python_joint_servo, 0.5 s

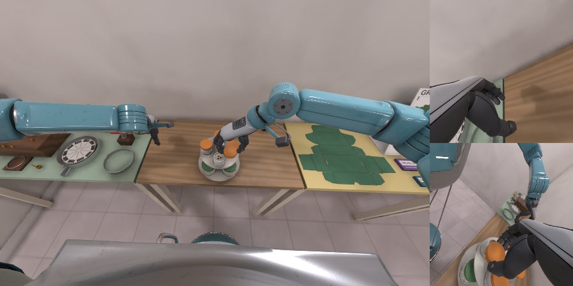R joints 84 38 -87 110 91 -54 -20, 410 -39 970, 0 1 -100, 3 100 1, 39, tips 16 19 124, 22 74 125, 4 72 125. L joints 95 50 -111 116 41 -77 104, 498 256 917, 0 0 -100, -90 -43 0, 50, tips 15 -15 124, 21 -79 125, 4 -79 125. Torso joints 326. Base. Head 2 53. Camera 136 3 1373, 60 2 -80, 4 -100 0
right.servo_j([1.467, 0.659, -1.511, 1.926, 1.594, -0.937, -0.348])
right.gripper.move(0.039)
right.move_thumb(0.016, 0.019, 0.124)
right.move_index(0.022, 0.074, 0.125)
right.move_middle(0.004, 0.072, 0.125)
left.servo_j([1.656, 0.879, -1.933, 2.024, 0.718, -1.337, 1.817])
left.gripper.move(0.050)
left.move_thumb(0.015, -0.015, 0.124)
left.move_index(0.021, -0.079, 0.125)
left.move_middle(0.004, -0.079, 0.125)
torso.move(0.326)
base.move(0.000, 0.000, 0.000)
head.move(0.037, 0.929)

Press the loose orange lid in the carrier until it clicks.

right.servo_j([1.460, 0.547, -1.551, 1.859, 1.552, -0.902, -0.332])
right.gripper.move(0.024)
right.move_thumb(0.018, 0.050, 0.115)
right.move_index(0.020, 0.052, 0.119)
right.move_middle(0.005, 0.062, 0.122)
left.servo_j([1.650, 0.891, -1.938, 2.021, 0.706, -1.320, 1.806])
left.move_index(0.021, -0.080, 0.125)
left.move_middle(0.004, -0.079, 0.126)
